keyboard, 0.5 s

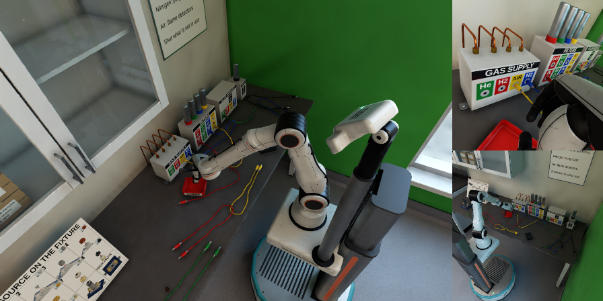R -249 1117 862, -32 95 4, -8 -7 99, 9, tips 24 45 154, 25 89 157, 9 61 105, -14 57 94, -31 55 84. Base. Camera 2049, -5 73 68, 100 7 0

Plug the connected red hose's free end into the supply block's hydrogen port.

> a24 f38 s97 i1 q14 x1
